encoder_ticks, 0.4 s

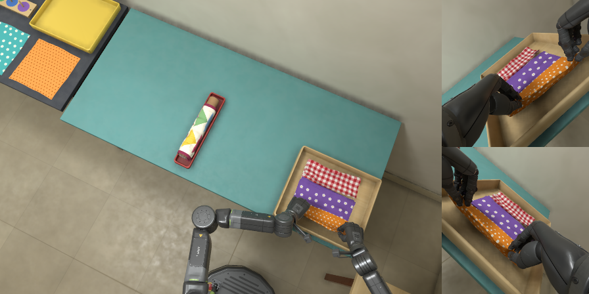R joints 111 57 -107 107 67 -43 50, 571 -208 66, 8 16 -98, 96 24 12, 0, tips 16 33 124, 22 47 125, 4 47 126, -13 47 122, -28 49 109. L joints 85 22 -75 98 44 -73 64, 576 -26 66, 8 -16 -98, -96 24 -12, 0, tips 15 -41 125, 22 -54 127, 4 -51 126, -12 -47 122, -28 -49 110. Torso joints 188. Base. Camera 276 231 1626, 26 11 -96, 42 -91 1
3306,2701,826,3269,2812,1561,2617,0,16,33,124,22,47,125,4,47,126,-13,47,122,-28,49,109,3017,2294,1193,3164,2546,1221,2773,0,15,-41,125,22,-54,127,4,-51,126,-12,-47,122,-28,-49,110,188,0,0,2048

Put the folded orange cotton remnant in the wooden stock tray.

3305,2697,824,3263,2832,1553,2605,0,16,49,119,20,39,121,5,43,123,-13,47,122,-28,50,109,3016,2291,1196,3157,2565,1213,2767,1,16,-59,119,20,-42,122,4,-47,123,-12,-47,122,-28,-49,110,188,0,0,2048
